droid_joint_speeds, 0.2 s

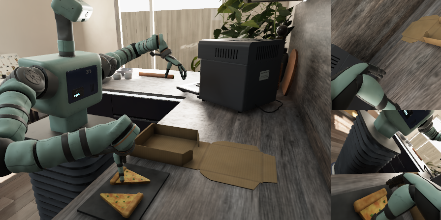R joints 45 59 -34 99 145 -114 -42, 405 -230 34, -1 1 -100, -53 85 1, 81, tips 13 -10 103, 18 89 104, 3 90 105. L joints -13 97 38 130 110 -87 69, 377 359 213, -1 0 -100, -100 0 1, 81, tips 13 10 103, 18 -89 104, 3 -90 105. Torso joints 272. Base. Camera 763 -748 456, -35 87 -34, 93 37 -1

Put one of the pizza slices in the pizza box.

[-0.11, -0.10, -0.01, -0.08, -0.17, 0.05, -0.13, 0.00, 0.000, 0.000, 0.000, 0.000, 0.000, 0.000, 0.000, 0.000, 0.000, 0.00, 0.00, 0.00, 0.00, 0.00, 0.00, 0.00, 0.00, 0.000, 0.000, 0.000, 0.000, 0.000, 0.000, 0.000, 0.000, 0.000, 0.000, 0.000, 0.000, 0.00]
